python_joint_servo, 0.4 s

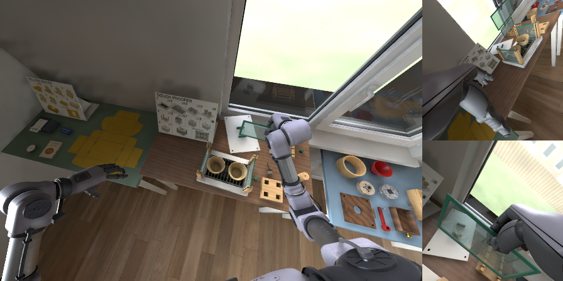R joints 6 21 124 0 -92 32, 477 -395 1224, 10 -5 -99, 89 -45 11, 0, tips 15 41 123, 21 54 125, 5 52 124, -12 42 56, -28 39 51. L joints 6 51 121 78 -82 -31, 436 340 1214, 0 0 -100, -50 87 0, 96, tips 15 12 123, 26 -105 124, 5 -106 125, -16 -106 122, -40 -102 103. Torso joints 709. Base. Head -17 63. Camera 220 -19 1802, 43 -13 -89, -30 -95 0
right.servo_j([0.109, 0.370, 2.168, -0.002, -1.612, 0.553])
right.gripper.move(0.000)
right.move_thumb(0.015, 0.041, 0.123)
right.move_index(0.021, 0.054, 0.125)
right.move_middle(0.005, 0.052, 0.124)
right.move_ring(-0.012, 0.042, 0.056)
right.move_little(-0.028, 0.039, 0.051)
left.servo_j([0.097, 0.889, 2.107, 1.356, -1.438, -0.549])
left.gripper.move(0.096)
left.move_thumb(0.015, 0.012, 0.123)
left.move_index(0.026, -0.105, 0.124)
left.move_middle(0.005, -0.106, 0.125)
left.move_ring(-0.016, -0.106, 0.122)
left.move_little(-0.040, -0.102, 0.103)
torso.move(0.709)
base.move(0.000, 0.000, 0.000)
head.move(-0.301, 1.100)

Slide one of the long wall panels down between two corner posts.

right.servo_j([0.109, 0.332, 2.157, -0.032, -1.604, 0.533])
right.move_thumb(0.021, 0.080, 0.098)
right.move_index(0.019, 0.031, 0.113)
right.move_middle(0.005, 0.032, 0.111)
right.move_ring(-0.011, 0.042, 0.057)
right.move_little(-0.027, 0.039, 0.051)
left.servo_j([0.096, 0.890, 2.107, 1.357, -1.436, -0.549])
head.move(-0.298, 1.100)
